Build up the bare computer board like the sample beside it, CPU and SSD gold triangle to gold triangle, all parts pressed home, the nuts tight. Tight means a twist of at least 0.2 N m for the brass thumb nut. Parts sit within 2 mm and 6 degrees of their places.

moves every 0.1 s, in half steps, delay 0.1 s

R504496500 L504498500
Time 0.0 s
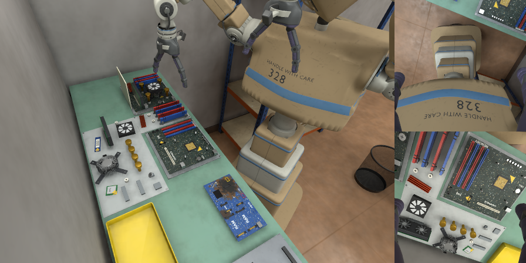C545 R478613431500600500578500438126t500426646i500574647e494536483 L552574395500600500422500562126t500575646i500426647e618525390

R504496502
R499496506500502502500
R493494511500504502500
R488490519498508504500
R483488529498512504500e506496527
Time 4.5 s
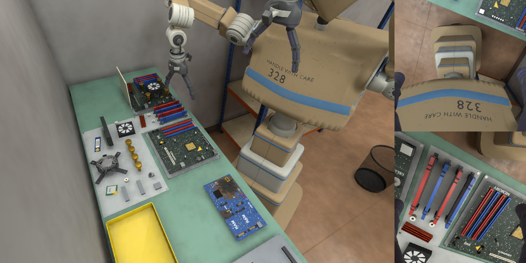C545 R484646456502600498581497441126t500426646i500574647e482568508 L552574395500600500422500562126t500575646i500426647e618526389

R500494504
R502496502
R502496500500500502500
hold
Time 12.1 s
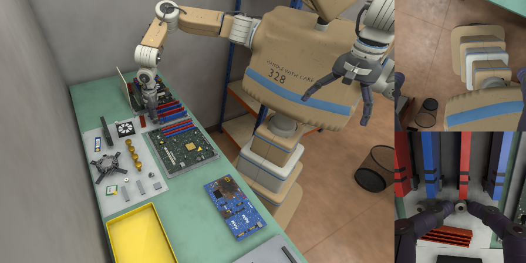C545 R455676441500600500548500412014t500485646i500515647e474580485 L592591364500600500422500562126t500575646i500426647e650522362

Rt500502499i500497499
Rt500505498i500493497
Rt500508496i500488494
Ri500487494
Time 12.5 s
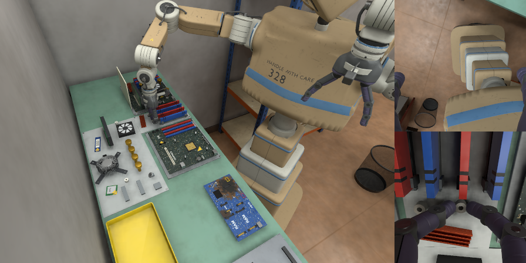C545 R455676441500600500548500412010t500487646i500514647e474580485 L592591364500600500422500562126t500575646i500426647e650522362

Rt500509496i500487495
hold
hold
R502480500
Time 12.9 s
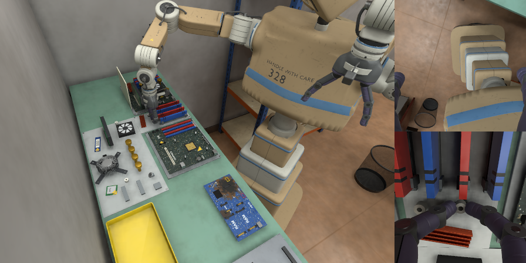C545 R455676441500600500548500412008t500488646i500513646e474580485 L592591364500600500422500562126t500575646i500426647e650522362

R506462499
R521444492
R540434483
R567448472
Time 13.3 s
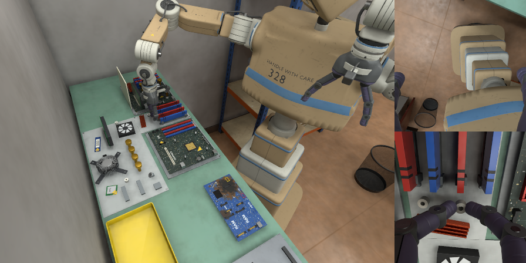C545 R457669440499600500548500412008t500488646i500513646e474577487 L592591364500600500422500562126t500575646i500426647e650522362

R590470460
R604488453
R609496451
R613498450
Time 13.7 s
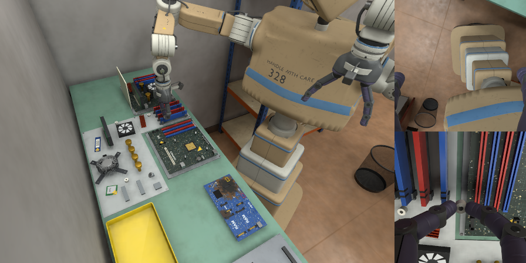C545 R473662433499600500547501412008t500488646i500513646e475574482 L592591364500600500422500562126t500575646i500426647e650522362

R609498451e509490422
R600498455e513488423
R588500461e516494427
R563508473
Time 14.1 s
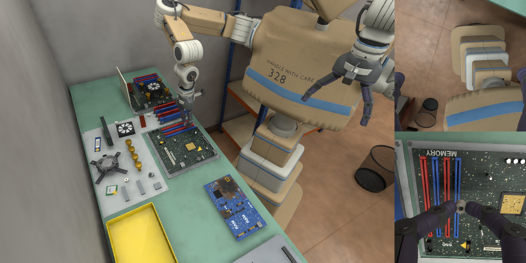C545 R495662422499600500547501412008t500488646i500513646e476571466 L592591364500600500422500562126t500575646i500426647e650522362

R531514487
R512512495
R504504500
hold
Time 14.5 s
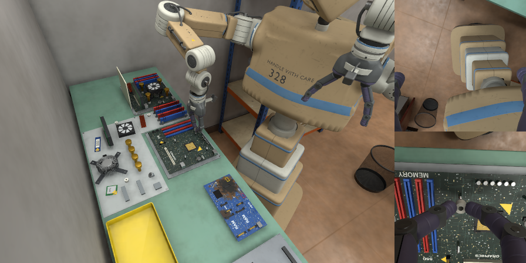C545 R504665418499600500547501412008t500488646i500513646e478573458 L592591364500600500422500562126t500575646i500426647e650522362

hold
R502500502
R500502502500498498500
R500510502
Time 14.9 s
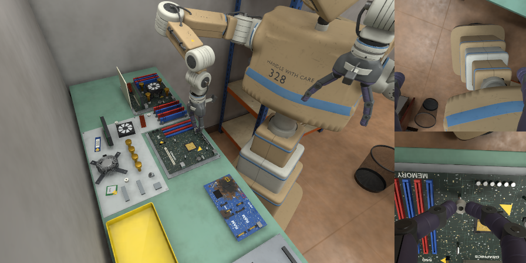C545 R504665419500600500547500412008t500488646i500513646e478573459 L592591364500600500422500562126t500575646i500426647e650522362

R502516502
R502522502
R502522500
R504522500
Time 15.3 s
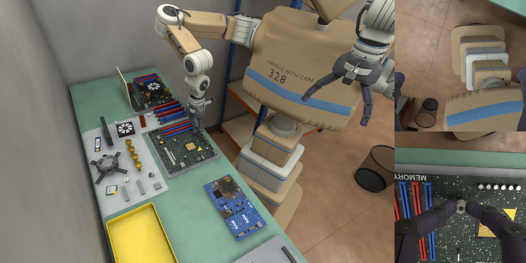C545 R504669419500600500548500412008t500488646i500513646e478576458 L592591364500600500422500562126t500575646i500426647e650522362

R502518500
hold
hold
hold
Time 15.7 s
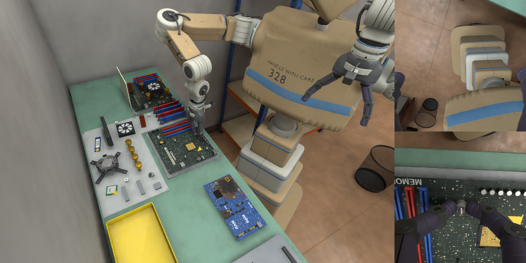C545 R504673419501600500548500412008t500488646i500513646e477578458 L592591364500600500422500562126t500575646i500426647e650522362

hold
Rt500506498i500490497
Rt500502499i500497499
Rt500499500i500501500
Rt500497500i500503500
Rt500497500i500504500
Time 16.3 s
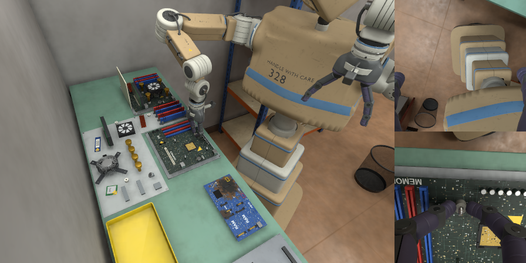C545 R504673419500600500548500412011t500487646i500514646e477578458 L592591364500600500422500562126t500575646i500426647e650522362

Ri500503500
Rt500498500
Rt500498500
R502494500t500495500i500504500
R502480500t500495500i500505500
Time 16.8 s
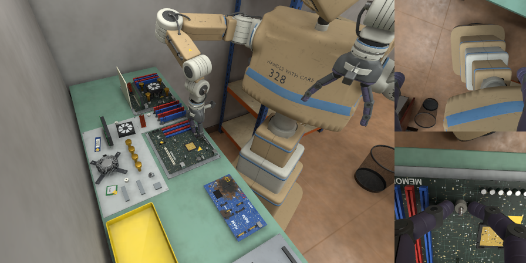C545 R504673419500600500548500412016t500484645i500517646e477578458 L592591364500600500422500562126t500575646i500426647e650522362

R500464504i500503500
R485446513500506500500t500499500i500500501
R462436525500512500500i500499500e500450546
R434454540500518500500i500499500e496456568
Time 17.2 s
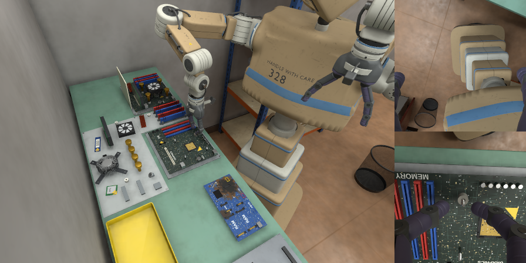C545 R502666420500600500547500412024t500480646i500520646e477574461 L592591364500600500422500562126t500575646i500426647e650522362

R413478553500524500500
R400490560500528500500
R398496561502528502500
R398498561502528502500
